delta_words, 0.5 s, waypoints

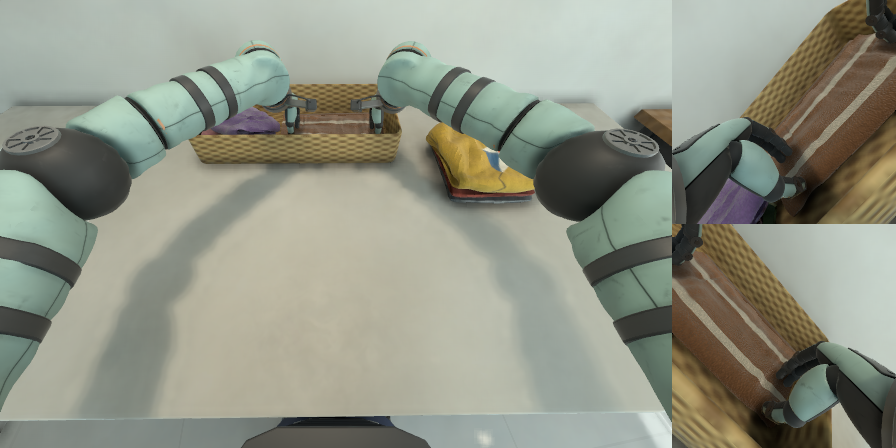R 96 353 535, 0 100 5, -3 -5 100, 30, tips 13 18 104, 18 61 105, 3 61 105. L -103 351 536, 0 100 6, -4 6 -100, 30, tips 12 -18 105, 18 -60 105, 4 -61 106. Base. Head 0 34. Camera 398, 0 81 58, 100 0 0

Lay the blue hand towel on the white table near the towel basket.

R right 1 up 6 near 1 tipaway 0 open 4t500498500i500502500m500502500 L up 6 near 1 open 6t500503500i500497500m500498500 E500500
